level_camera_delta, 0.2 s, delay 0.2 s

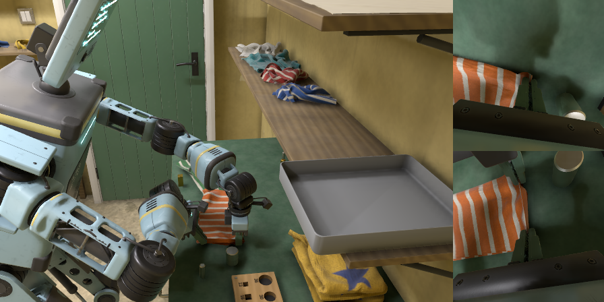R -74 781 880, 48 87 9, 0 10 -99, 3. L 39 784 879, -1 100 6, 0 6 -100, 3. Base. Camera 1600, 0 47 88, 100 0 0

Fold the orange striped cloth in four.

R498485502495500501497 L499488501497499500499 B500500500
